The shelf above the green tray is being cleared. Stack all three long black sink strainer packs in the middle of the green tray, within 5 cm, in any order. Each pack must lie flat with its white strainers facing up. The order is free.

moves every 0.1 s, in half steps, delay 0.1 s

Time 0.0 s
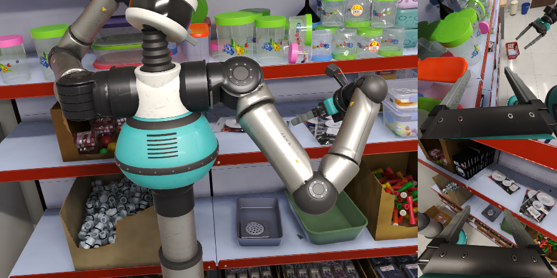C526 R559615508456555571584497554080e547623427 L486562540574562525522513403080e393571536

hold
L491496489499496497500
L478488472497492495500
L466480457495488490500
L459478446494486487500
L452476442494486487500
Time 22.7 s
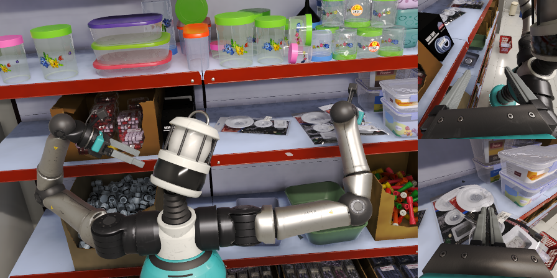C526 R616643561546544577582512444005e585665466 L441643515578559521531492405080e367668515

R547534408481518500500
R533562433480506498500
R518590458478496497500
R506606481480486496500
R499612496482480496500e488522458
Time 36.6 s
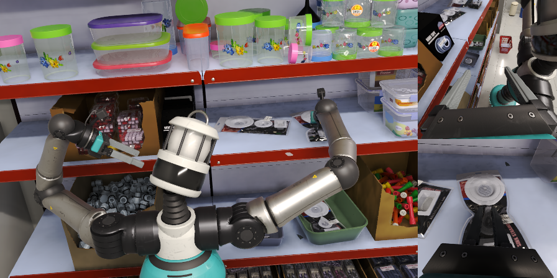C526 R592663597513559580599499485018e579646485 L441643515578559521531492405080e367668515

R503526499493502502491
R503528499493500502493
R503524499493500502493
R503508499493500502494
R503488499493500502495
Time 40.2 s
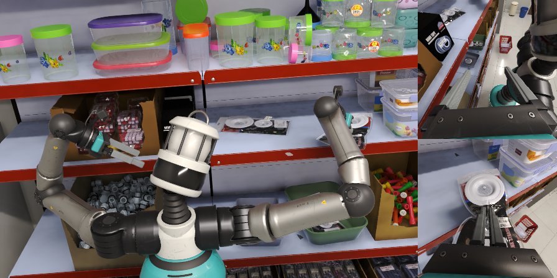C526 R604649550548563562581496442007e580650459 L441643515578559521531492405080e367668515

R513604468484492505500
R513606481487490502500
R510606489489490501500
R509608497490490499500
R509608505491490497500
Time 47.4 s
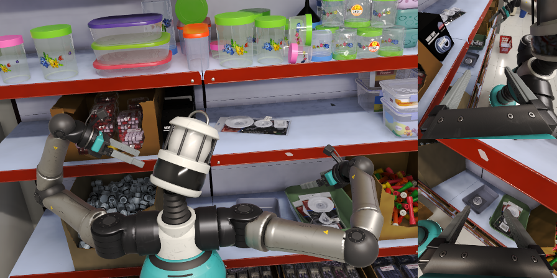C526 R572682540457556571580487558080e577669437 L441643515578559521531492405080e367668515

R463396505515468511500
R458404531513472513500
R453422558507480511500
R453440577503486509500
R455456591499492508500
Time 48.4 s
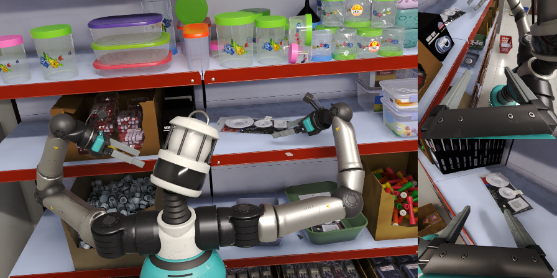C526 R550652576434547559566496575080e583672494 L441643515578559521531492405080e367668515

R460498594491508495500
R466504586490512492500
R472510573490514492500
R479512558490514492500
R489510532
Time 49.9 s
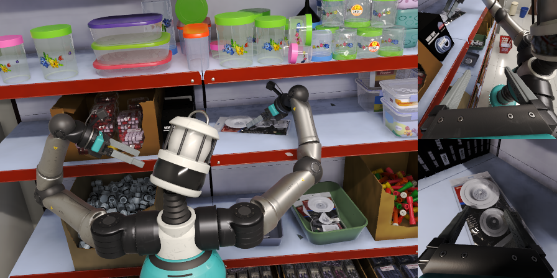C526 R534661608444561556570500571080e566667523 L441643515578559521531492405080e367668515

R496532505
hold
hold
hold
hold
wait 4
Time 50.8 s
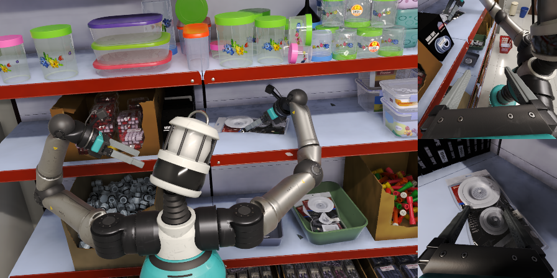C526 R533663608443560556570499571080e566669523 L441643515578559521531492405080e367668515

hold
R499522504
R499524504496500499490
R499524504496500499490
R499524504495500496490
R501524504495500496490
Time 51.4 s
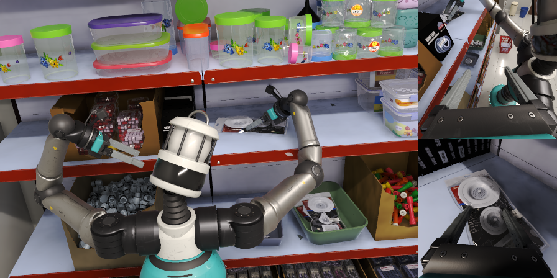C526 R533663608443559557570499571071e567670522 L441643515578559521531492405080e367668515

R499524504495500496490
R501524504495500496490
R501524504495500496490
R501524504495500496490
R501524504495500496490
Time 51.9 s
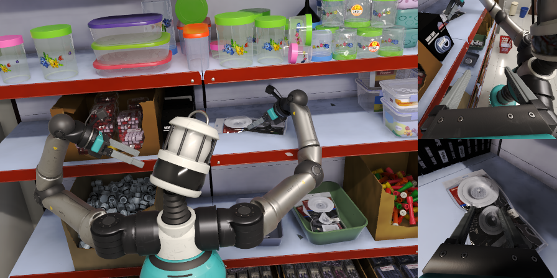C526 R533663608443559557570499571055e567670522 L441643515578559521531492405080e367668515

R501524504495502496490
R501524504495502496490
R499524504494500498490
R499524504494500498490
R501524504493500496490
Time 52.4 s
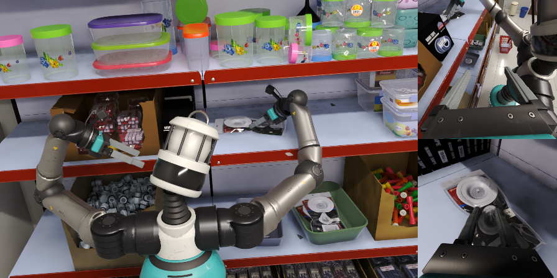C526 R533663608443559557570499571035e567670522 L441643515578559521531492405080e367668515

R499524504493500496490
R497524503494500498490
R499524502494500498490
R499524502494500498490
R499520502495500496490
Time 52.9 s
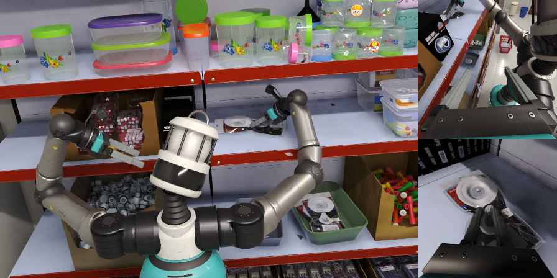C526 R533663609443559557570499571024e567670522 L441643515578559521531492405080e367668515

R501504503495500496490
R503484505494500498490
R504462501496500499492
R503444497500500500493
R504436493503500503495
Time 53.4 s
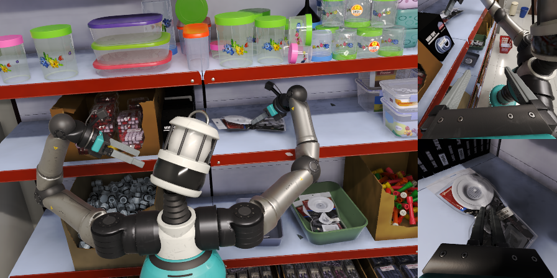C526 R533658609444561555570500571008e563664525 L441643515578559521531492405080e367668515

R507442492503500503500
R506466496503500503500
R501488498
hold
hold
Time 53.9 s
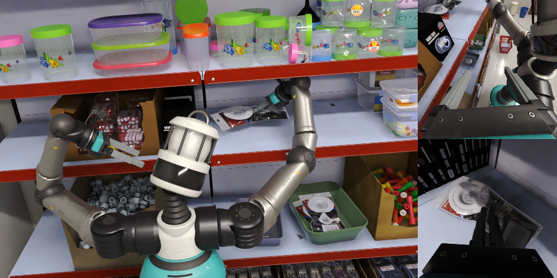C526 R534648608442559557570500571006e561659525 L441643515578559521531492405080e367668515

hold
hold
hold
hold
hold
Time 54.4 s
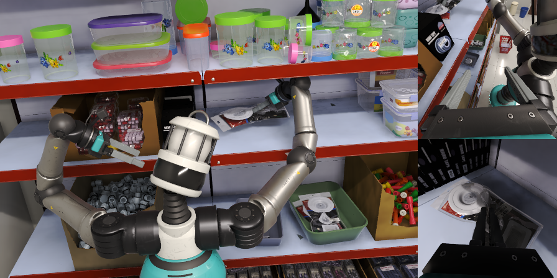C526 R534648608442559557570500571006e561659525 L441643515578559521531492405080e367668515

hold
hold
hold
hold
hold
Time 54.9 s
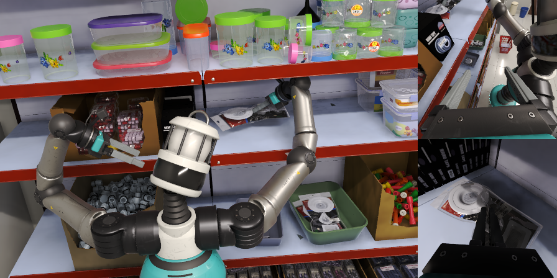C526 R534648608442559557570500571006e561659525 L441643515578559521531492405080e367668515

hold
hold
hold
hold
hold
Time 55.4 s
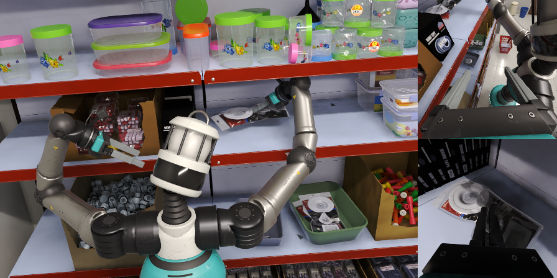C526 R534648608442559557570500571006e561659525 L441643515578559521531492405080e367668515

hold
hold
hold
hold
hold
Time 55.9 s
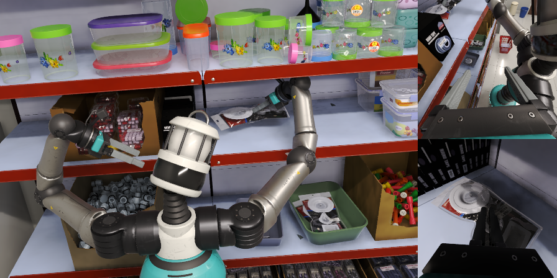C526 R534648608442559557570500571006e561659525 L441643515578559521531492405080e367668515

hold
hold
hold
hold
hold
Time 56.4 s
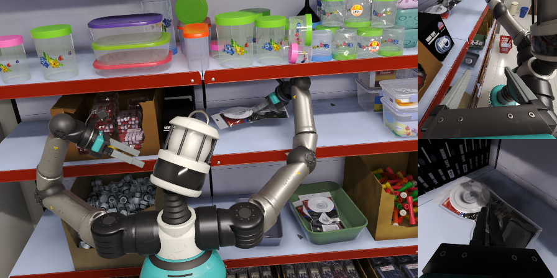C526 R534648608442559557570500571006e561659525 L441643515578559521531492405080e367668515

hold
hold
hold
hold
R500500500500500500490
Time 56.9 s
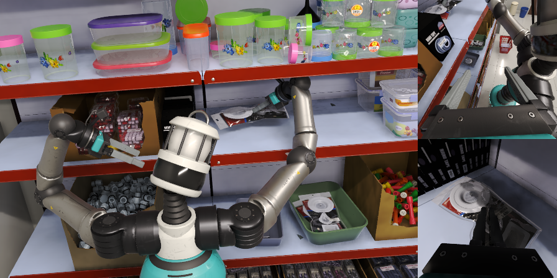C526 R534648608442559557570500571006e561659525 L441643515578559521531492405080e367668515

hold
hold
hold
hold
hold
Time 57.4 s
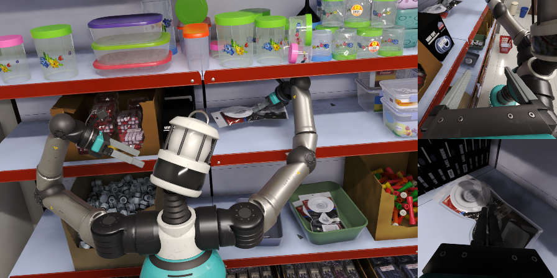C526 R534648608442559557570500571004e561659525 L441643515578559521531492405080e367668515

hold
hold
hold
hold
hold
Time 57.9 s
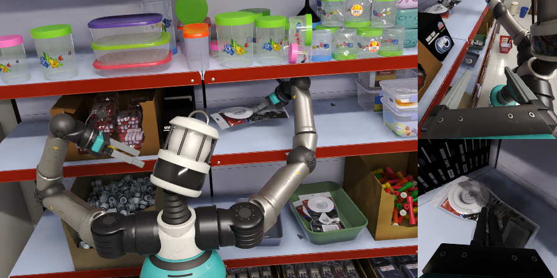C526 R534648608442559557570500571004e561659525 L441643515578559521531492405080e367668515

hold
hold
hold
hold
hold
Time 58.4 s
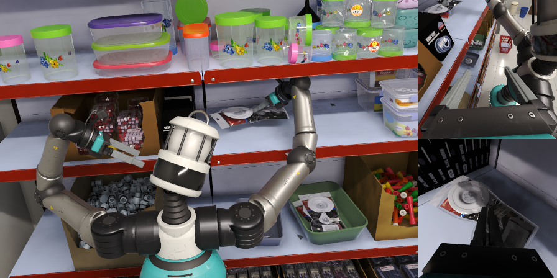C526 R534648608442559557570500571004e561659525 L441643515578559521531492405080e367668515

hold
hold
hold
hold
hold
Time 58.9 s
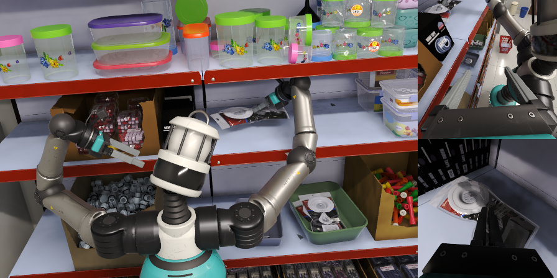C526 R534648608442559557570500571004e561659525 L441643515578559521531492405080e367668515

hold
hold
hold
hold
hold
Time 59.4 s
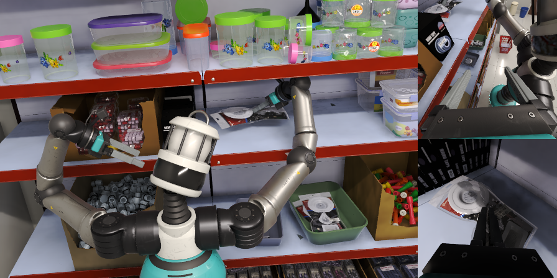C526 R534648608442559557570500571004e561659525 L441643515578559521531492405080e367668515

hold
hold
hold
hold
hold
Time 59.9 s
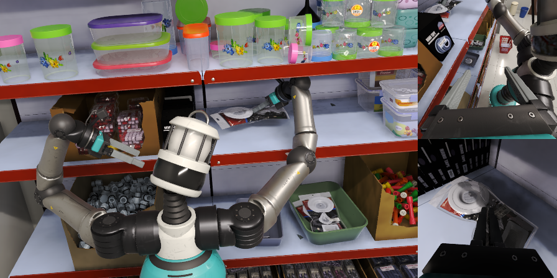C526 R534648608442559557570500571004e561659525 L441643515578559521531492405080e367668515

hold
hold
hold
hold
hold
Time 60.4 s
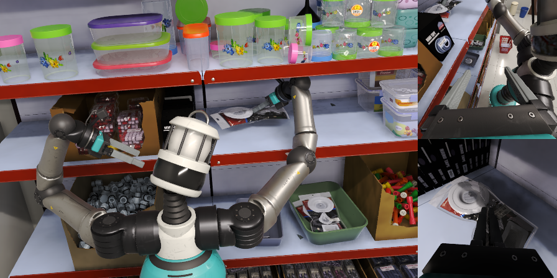C526 R534648608442559557570500571004e561659525 L441643515578559521531492405080e367668515

hold
hold
hold
hold
hold
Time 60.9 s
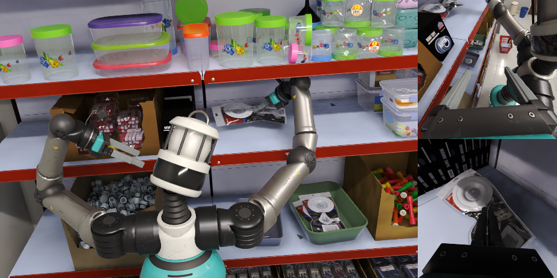C526 R534648608442559557570500571003e561659525 L441643515578559521531492405080e367668515

hold
hold
hold
hold
hold
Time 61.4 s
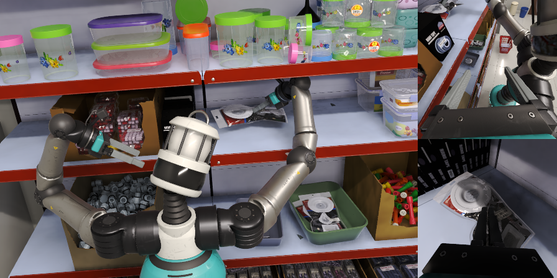C526 R534648608442559557570500571003e561659525 L441643515578559521531492405080e367668515

hold
hold
hold
hold
hold
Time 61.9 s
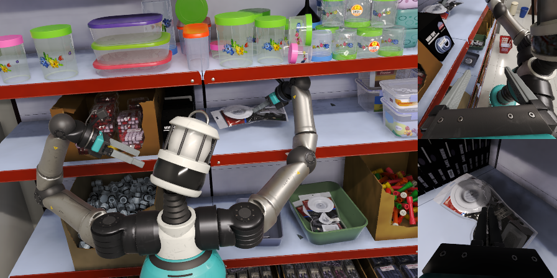C526 R534648608442559557570500571003e561659525 L441643515578559521531492405080e367668515

hold
hold
hold
hold
hold
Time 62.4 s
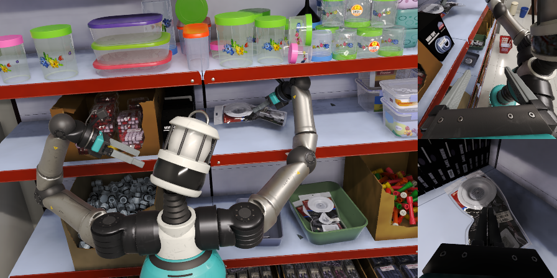C526 R534648608442559557570500571002e561659525 L441643515578559521531492405080e367668515

hold
hold
hold
hold
hold
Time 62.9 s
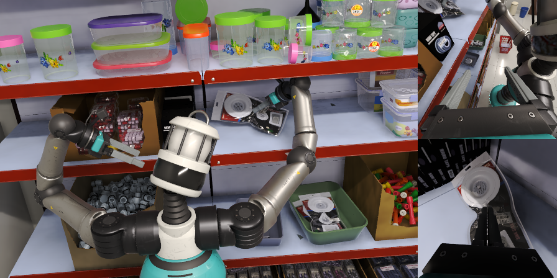C526 R534648608442559557570500571002e561659525 L441643515578559521531492405080e367668515

hold
hold
hold
hold
hold
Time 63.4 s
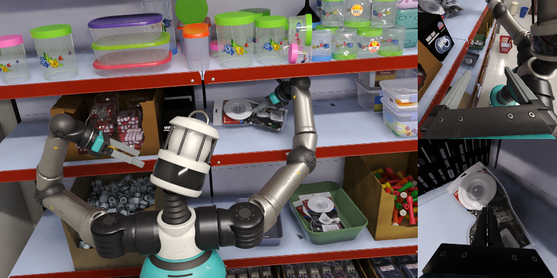C526 R534648608442559557570500571002e561659525 L441643515578559521531492405080e367668515

hold
hold
hold
hold
hold
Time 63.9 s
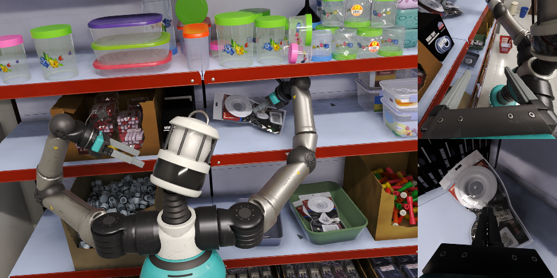C526 R534648608442559557570500571001e561659525 L441643515578559521531492405080e367668515

hold
hold
hold
hold
hold
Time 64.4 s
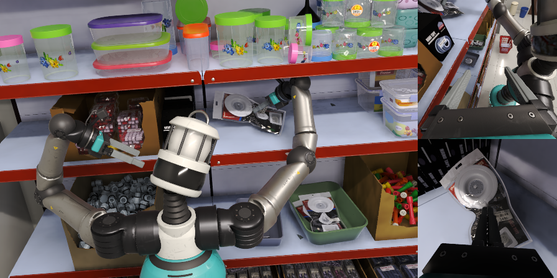C526 R534648608442559557570500571001e561659525 L441643515578559521531492405080e367668515

hold
hold
hold
hold
hold
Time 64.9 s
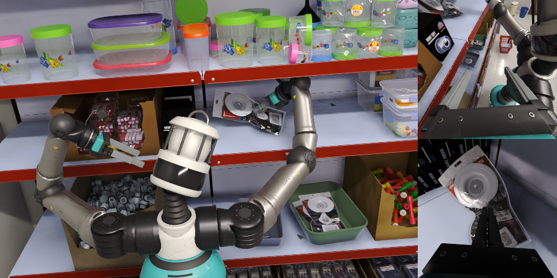C526 R534648608442559557570500571001e561659525 L441643515578559521531492405080e367668515

hold
hold
hold
hold
hold
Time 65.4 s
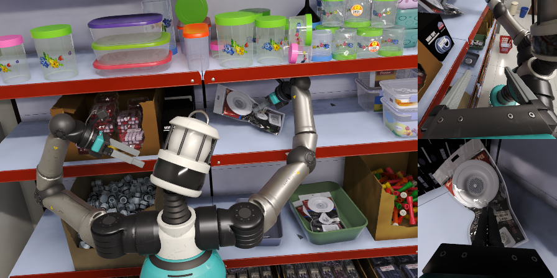C526 R534648608442559557570500571001e561659525 L441643515578559521531492405080e367668515

hold
hold
hold
hold
hold
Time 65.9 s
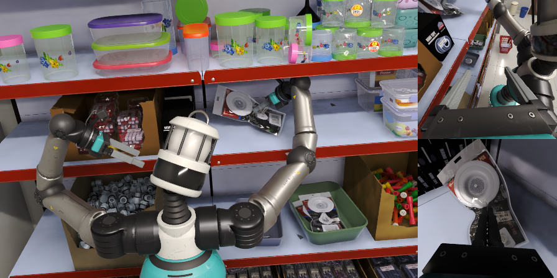C526 R534648608442559557570500571001e561659525 L441643515578559521531492405080e367668515

hold
hold
hold
hold
hold
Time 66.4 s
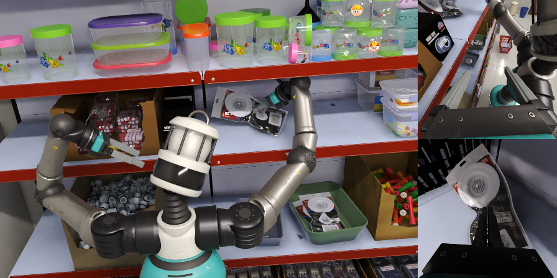C526 R534648608442559557570500571001e561659525 L441643515578559521531492405080e367668515

hold
hold
hold
hold
hold
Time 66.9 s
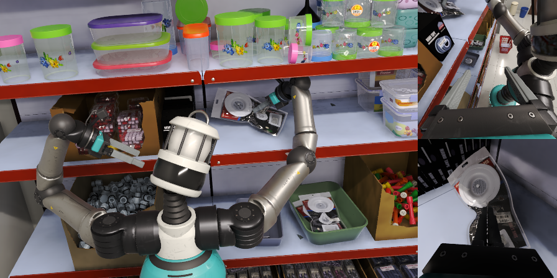C526 R534648608442559557570500571001e561659525 L441643515578559521531492405080e367668515

hold
hold
hold
hold
hold
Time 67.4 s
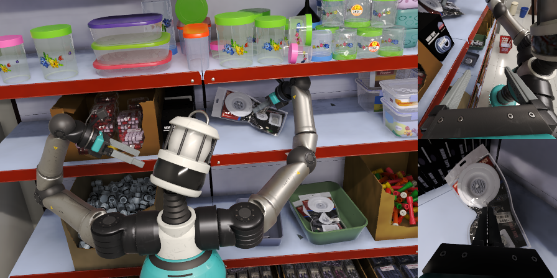C526 R534648608442559557570500571001e561659525 L441643515578559521531492405080e367668515

hold
hold
hold
hold
hold
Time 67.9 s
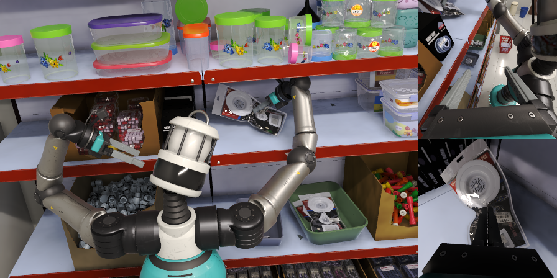C526 R534648608442559557570500571002e561659525 L441643515578559521531492405080e367668515

hold
hold
R499518502498500499500
R497536503499500497500
R496544505499500497500
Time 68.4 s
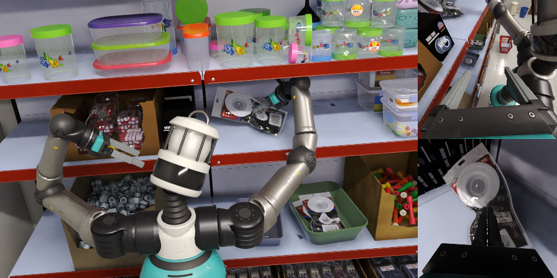C526 R534651608443559556570500571001e562662525 L441643515578559521531492405080e367668515

R496540505497500497500
R496536505
R497532503498500499540
R500520500498500499540
R500508500498500499540
